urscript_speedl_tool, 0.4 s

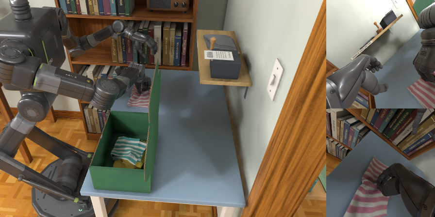R -114 833 1195, 0 100 -2, 19 2 98, 0, tips 15 44 122, 21 55 125, 4 54 124, -13 52 122, -28 54 109. L -70 672 1338, 43 88 -19, -80 47 36, 50, tips 15 -14 124, 21 -79 126, 4 -79 125, -13 -80 122, -28 -82 109. Base. Camera 1623, 1 62 78, 100 -1 0

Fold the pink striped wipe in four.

speedl(in_tool([0.000, -0.001, -0.039, 0.00, 0.00, 0.00]), a=5) # right
rq_move(255) # right
set_thumb([0.000, 0.005, -0.002]) # right
set_index([0.000, -0.003, -0.001]) # right
set_middle([-0.001, -0.005, 0.001]) # right
set_ring([0.000, -0.002, 0.000]) # right
set_little([0.000, -0.002, 0.000]) # right
speedl(in_tool([0.000, 0.000, 0.000, 0.00, 0.00, 0.00]), a=5) # left
rq_move(123) # left
set_thumb([0.000, 0.000, 0.000]) # left
set_index([0.000, 0.000, 0.000]) # left
set_middle([0.000, 0.000, 0.000]) # left
set_ring([0.000, 0.000, 0.000]) # left
set_little([0.000, 0.000, 0.000]) # left
set_base([0.000, 0.000, 0.000])
